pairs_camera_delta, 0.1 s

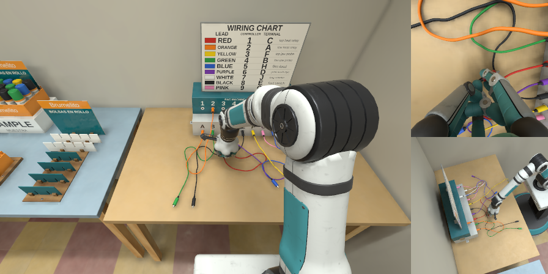R 85 88 860, -1 60 80, 92 -30 24, 20, tips 0 25 108, 17 -8 153, 9 15 152, 4 -12 124, 23 9 79. Base. Head 0 45. Camera 1557, 0 -71 -71

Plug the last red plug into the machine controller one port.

position x=+0 y=-6 z=+12 rotation rx=-0.1 ry=-5.6 rz=-5.7 grip=+5 thumb thumb_x=+0 thumb_y=+4 thumb_z=-8 index index_x=-3 index_y=+6 index_z=-2 middle middle_x=+1 middle_y=-7 middle_z=-2 ring ring_x=+9 ring_y=-5 ring_z=-12 little little_x=-3 little_y=-2 little_z=+14 | base forward=+0 left=+0 turn_left=+0.0
